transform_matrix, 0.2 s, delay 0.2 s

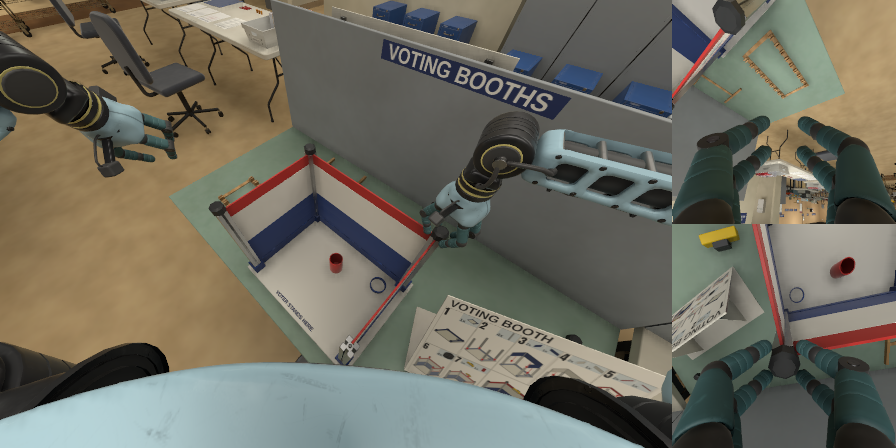R 395 -206 366, 0 0 -100, 77 64 0, 25, tips 19 -20 131, 19 21 131, -19 21 131, -19 -21 131. L 487 399 483, 52 8 -85, -23 97 -5, 28, tips 18 22 131, 19 -22 132, -19 -22 131, -19 22 131. Base. Camera 124 6 780, 55 4 -83, 7 -100 0
right matrix: -0.638 0.770 -0.001 0.395 0.770 0.638 -0.002 -0.206 -0.001 -0.002 -1.000 0.366; gripper: 0.025; thumb: 0.019 -0.020 0.131; index: 0.019 0.021 0.131; middle: -0.019 0.021 0.131; ring: -0.019 -0.021 0.131
left matrix: -0.823 -0.230 0.519 0.487 -0.223 0.972 0.076 0.399 -0.522 -0.053 -0.851 0.483; gripper: 0.028; thumb: 0.018 0.022 0.131; index: 0.019 -0.022 0.132; middle: -0.019 -0.022 0.131; ring: -0.019 0.022 0.131
base: 0.000 0.000 0.000

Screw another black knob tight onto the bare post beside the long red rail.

right matrix: -0.626 0.780 -0.002 0.395 0.780 0.626 -0.003 -0.205 -0.001 -0.003 -1.000 0.366; gripper: 0.011; thumb: 0.019 -0.012 0.131; index: 0.019 0.014 0.131; middle: -0.019 0.014 0.131; ring: -0.019 -0.014 0.131
left matrix: -0.823 -0.230 0.519 0.486 -0.223 0.972 0.077 0.399 -0.522 -0.053 -0.851 0.483; thumb: 0.018 0.023 0.131; ring: -0.019 0.023 0.131
